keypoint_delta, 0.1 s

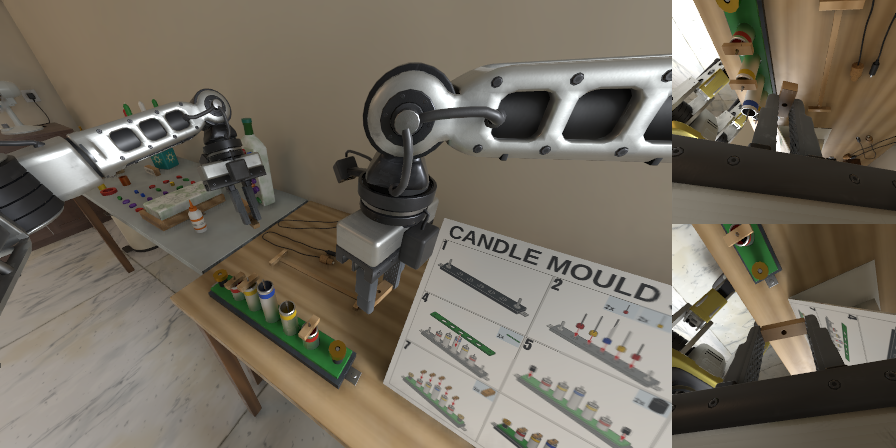R 55 241 197, 0 100 0, 71 0 70, 43. L -179 272 411, 26 92 -29, 74 0 67, 13. Base. Camera 1243, 0 58 82, 100 0 0

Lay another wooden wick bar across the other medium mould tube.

R500500500508500506493500492 L500500500491500492510500508 B500500553
